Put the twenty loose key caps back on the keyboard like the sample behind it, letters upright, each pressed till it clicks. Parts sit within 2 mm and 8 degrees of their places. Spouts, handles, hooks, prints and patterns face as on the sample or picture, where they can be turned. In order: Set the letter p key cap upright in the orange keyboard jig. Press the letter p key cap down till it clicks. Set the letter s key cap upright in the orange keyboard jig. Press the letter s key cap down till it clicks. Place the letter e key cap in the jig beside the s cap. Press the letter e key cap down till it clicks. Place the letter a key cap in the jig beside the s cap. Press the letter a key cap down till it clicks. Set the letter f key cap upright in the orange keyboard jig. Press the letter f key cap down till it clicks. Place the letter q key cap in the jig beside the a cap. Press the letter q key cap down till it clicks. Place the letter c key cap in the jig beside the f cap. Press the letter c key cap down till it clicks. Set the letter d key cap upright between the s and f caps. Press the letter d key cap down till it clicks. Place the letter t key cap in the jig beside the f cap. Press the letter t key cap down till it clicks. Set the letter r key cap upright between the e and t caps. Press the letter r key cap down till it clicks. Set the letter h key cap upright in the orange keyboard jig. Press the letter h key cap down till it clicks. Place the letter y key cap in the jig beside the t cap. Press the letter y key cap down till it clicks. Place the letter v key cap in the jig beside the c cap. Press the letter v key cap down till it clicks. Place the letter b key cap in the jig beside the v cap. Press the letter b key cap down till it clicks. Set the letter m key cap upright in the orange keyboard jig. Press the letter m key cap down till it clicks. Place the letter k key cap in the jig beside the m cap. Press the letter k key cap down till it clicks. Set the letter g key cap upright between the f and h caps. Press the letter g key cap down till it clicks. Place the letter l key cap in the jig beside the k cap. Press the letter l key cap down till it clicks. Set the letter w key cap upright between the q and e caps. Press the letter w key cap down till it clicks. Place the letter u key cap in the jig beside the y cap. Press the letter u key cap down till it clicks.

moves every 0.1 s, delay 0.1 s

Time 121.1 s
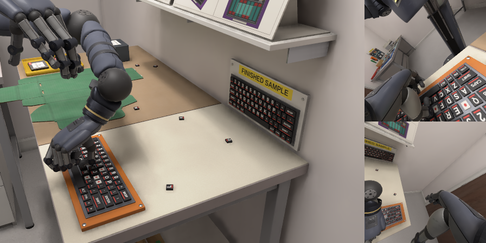C528 R445537379500600500594500467096t515488623i521606624m504606625r487607622l472604602e385505316 L437611407498599489588507546015t517474606i517432608m506456574r490460566l478461559e431549490

L500511500
L499510500
hold
Lt500501502
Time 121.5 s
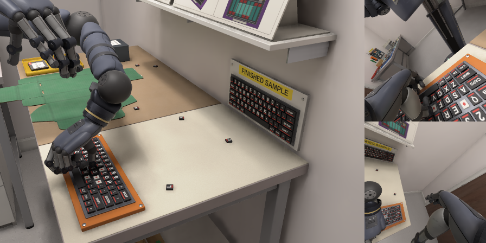C528 R445537379500600500594500467096t515488623i521606624m504606625r487607622l472604602e385505316 L438612407499599489588506547014t517473604i517432608m506456574r490460566l478461559e431550490

Lt500501503
L499508500t500502503
L499503500t500502504
L499498500
L499491500t501503505
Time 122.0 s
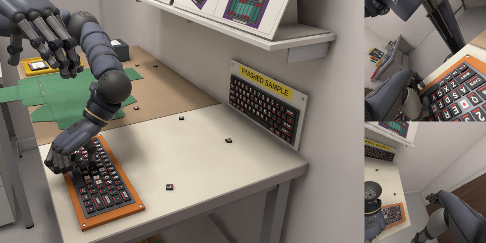C528 R445537379500600500594500467096t515488623i521606624m504606625r487607622l472604602e385505316 L438612407499599489588506546014t517473605i517432608m506456574r490460566l478461559e431550490

L500486501t501503504
L502485510502501498500t500500501
L505488521505501495500t500499498
L510492537505501496500t500498497e493487521
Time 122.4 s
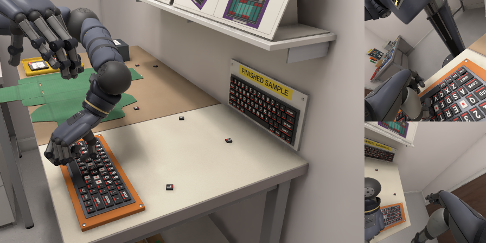C528 R445537379500600500594500467096t515488623i521606624m504606625r487607622l472604602e385505316 L438607410500600491589504546017t517476609i517432608m506456574r490460566l478461559e430548491

L515495551505502500500t500499498e489488527
L518497560504502502500e486492529
L519499562504502502500e485495527
L518500563505502502500e485496524
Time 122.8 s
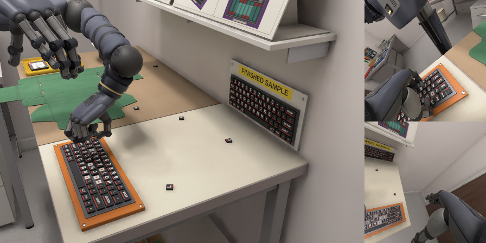C528 R445537379500600500594500467096t515488623i521606624m504606625r487607622l472604602e385505316 L445605432501600497590500544015t517474606i517432608m506456574r490460566l478461559e426543502

L517500563505502502500e487495520
L518500562505502502500e488495517
L519501562505502502500e491494513
L519503563505502502500
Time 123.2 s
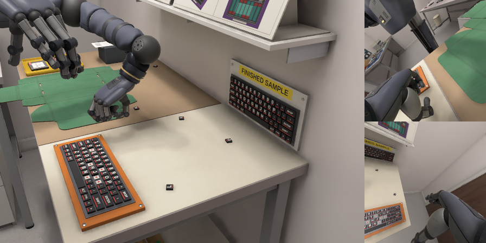C528 R445537379500600500594500467096t515488623i521606624m504606625r487607622l472604602e385504315 L452605459498600504591500541015t517474606i517432608m506456574r490460566l478461559e420541511

L518504562505502502500
L517511560505502502500
L516517556505502501500
L513518544504502501500
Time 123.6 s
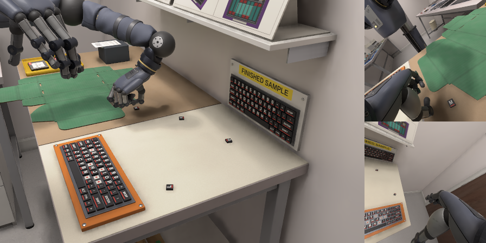C528 R445537379500600500594500467096t515488623i521606624m504606625r487607622l472604602e385505316 L459608485495599510592501539015t517474606i517432608m506456574r490460566l478461559e417541515

L509515530503502501500
L505509514
hold
hold
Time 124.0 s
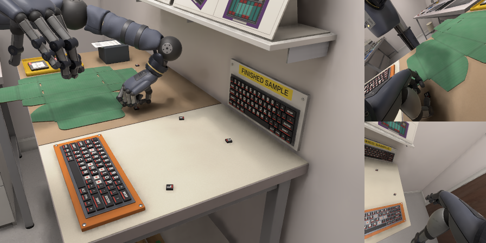C528 R445537379500600500594500467096t515488623i521606624m504606625r487607622l472604602e385505316 L462613496494599512593501537015t517474606i517432608m506456574r490460566l478461559e418543513

hold
L501506499500499499500t500496500i500504500
L502511499i500505500
L502510499t500496500
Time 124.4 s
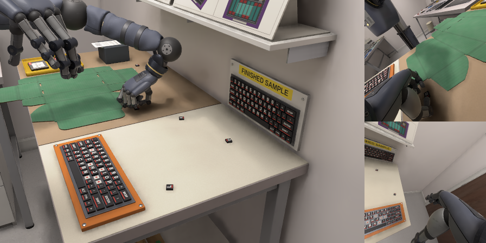C528 R445537379500600500594500467096t515488623i521606624m504606625r487607622l472604602e385505316 L462614496495599513593500538014t517474606i517432608m506456574r490460566l478461559e418544513

L501506499t500497500i500505500e502499497
Li500505500
Li501505500
Lt500498500i501505500
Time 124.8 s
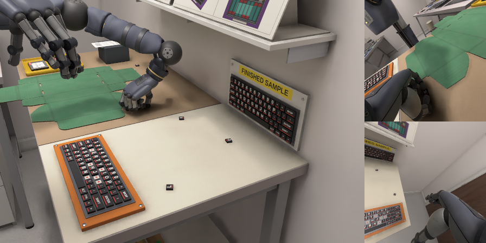C528 R445537379500600500594500467096t515488623i521606624m504606625r487607622l472604602e385505316 L463617496495599513592500538007t517469606i518438608m506456574r490460566l478461559e419544512

L500500501t500497500i500505500
L500496500t500501500i500501500
L500491499500499500500t500498498i500502498m500500499r500500499l501500499
L499482493500493500500t501497498i501503497m500500497r500500497l501500497
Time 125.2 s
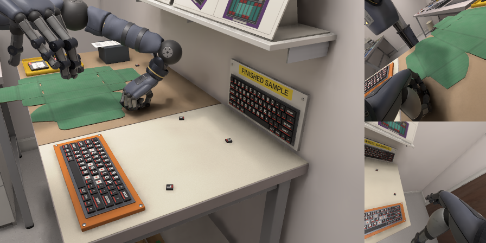C528 R445537379500600500594500467096t515488623i521606624m504606625r487607622l472604602e385505316 L463616496495599513592500538005t517469607i518442608m506456574r490460566l478461559e419544512

L497475484500484500500t501495498i501504498
L495476472500473500500m500500497r500500497
L494483463500463500500t499498499i500503499m500500497r500500497l500500498
L493491458500457500500i500504499m500500497l500500498e482494519
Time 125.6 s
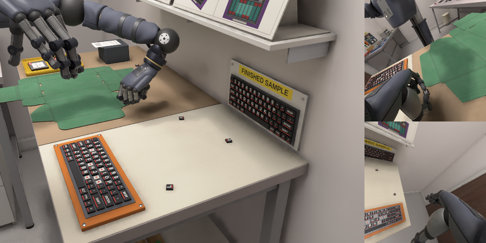C528 R445537379500600500594500467096t515488623i521606624m504606625r487607622l472604602e385505316 L461607487492599511577499563004t518467606i519441608m506456571r490460562l479461556e416541516

L493497456500455500500i501504498m500500497r500499497l500499498e480494520
L493500454499454500500t500497498i501505497m500500497l500499498e477494521
L492501454499454500500i501505497m500500497r500499498
L492500455499454499500r500499498l500499498
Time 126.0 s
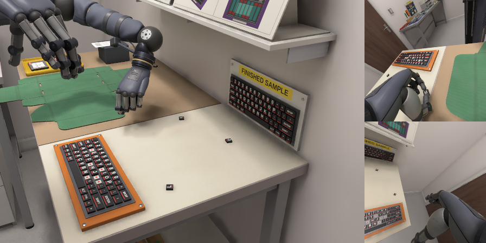C528 R445537379500600500594500467096t515488623i521606624m504606625r487607622l472604602e385505316 L459605470487599506531499595004t517467607i519441608m506456567r490459560l479460554e408539523

L492501456500455499500m500499498
L493500462499460499500
L494500468499467499500
L494500471499471499500
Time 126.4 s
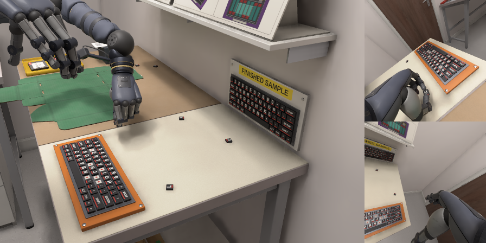C528 R445537379500600500594500467096t515488623i521606624m504606625r487607622l472604602e385505316 L456605451487599496463499593004t518467607i518441608m506455564r490458558l478459552e401538529

L494500472499472499500
L494500473499473500500
L495500473500474500500
L495501473500473500500
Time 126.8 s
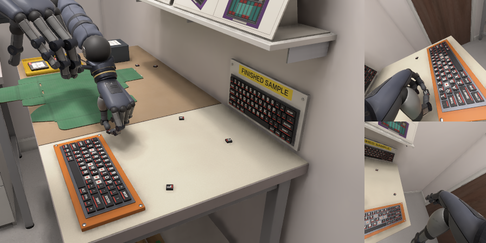C528 R445537379500600500594500467096t515488623i521606624m504606625r487607622l472604602e385505316 L453605439490599491430499572004t518467607i518441608m506455564r490458558l478459552e402538528

L495500471500470500500
L495499470500468500500
L494500466500465499500
L493501460500460499500
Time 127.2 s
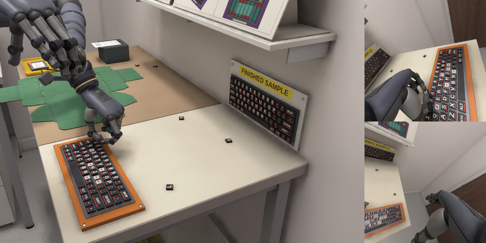C528 R445537379500600500594500467096t515488623i521606624m504606625r487607622l472604602e385505316 L451606428493599488409499541004t518467607i518441608m506455564r490458558l478459552e411542521

L492504456499456499500e546526427
L492508455500456499500e540527416
L492510461501461500500e527527421
L493510471501471500500e514521440
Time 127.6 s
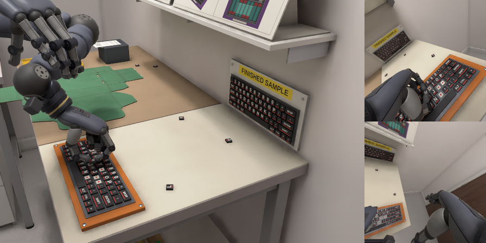C528 R445537379500600500594500467096t515488623i521606624m504606625r487607622l472604602e385505316 L449607411503599486402500482004t518467607i518441608m506455564r490458558l478459552e428552493

L496508484501482500500
L498503494500492500500
L499501499t500498498i501504498
Lt500499499i501503499m500501501l500500501
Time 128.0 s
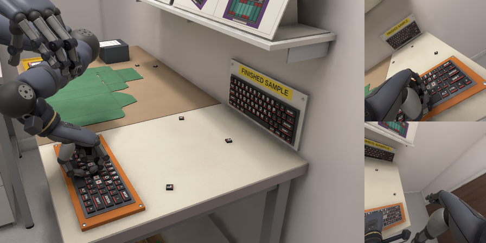C528 R445537379500600500594500467096t515488623i521606624m504606625r487607622l472604602e385505316 L447610402507599488411500454004t518467607i518441608m506455564r490458558l478459552e432559476

Lm500501502r500500501
L500501500i500502499m500500501
L499503500500501500500t500500499i499500500m500499499r500500499l500500499
L499505500t500502500i499499500r500500499l500500499
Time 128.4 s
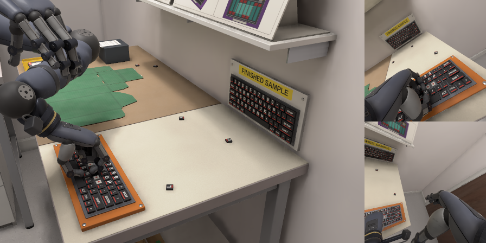C528 R445537379500600500594500467096t515488623i521606624m504606625r487607622l472604602e385505316 L447611402507599488411500454004t518467607i519441608m506456566r490458559l478459553e432559476

L499505500t500503501i500497500
L500503500t500504501i500496500
Lt499507501i499491500m500501504r500500502l500500502
L500500500t500508501i499491499m500501507
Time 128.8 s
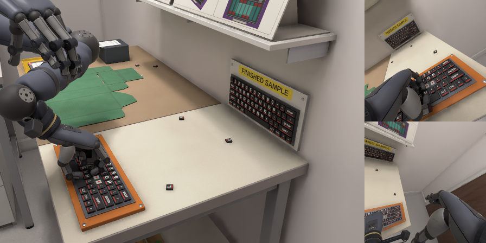C528 R445537379500600500594500467096t515488623i521606624m504606625r487607622l472604602e385505316 L447612402507599488411500455008t518470606i518438608m506455564r490458558l478459552e432560476

L499497500t499508501i498492499m500501507r500501506l501502504
L502495501504500501500t499505500i499497500m500500505l501501503
L509494503513500502500t500500499i500501500m500500503r500500504l500500503e508484483
L513496504517500503500t500497499m500500502r500500502l500500502e511474477
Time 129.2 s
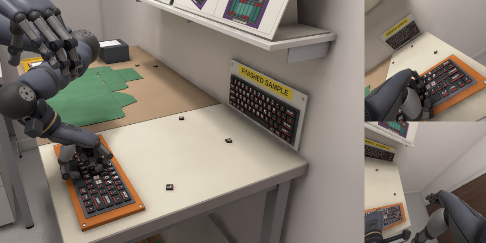C528 R445537379500600500594500467096t515488623i521606624m504606625r487607622l472604602e385505316 L447611402506599490411501455020t517478607i517430607m506456572r490459563l478460556e432559475

L511499503515500502500i500502500r500500502e509475478
L507503502510499502500m500500501l500500501e505484483
L503506502t500499500l500500501e503490492
L501509501501500500500e501496495
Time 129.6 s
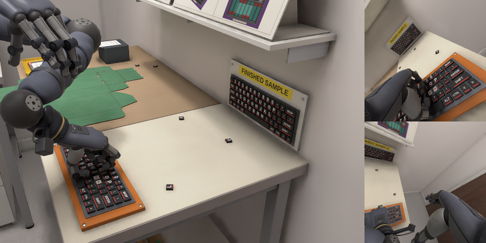C528 R445537378500600500594500467096t515488623i521606624m504606625r487607622l472604602e385505316 L451611404502599510411507455016t517475606i517432608m506456574r490459565l478460558e436550467

L500510500r500500501l501501501e501496497
L500511501l501501501e500500498
L500510502t501500502e500501500
hold
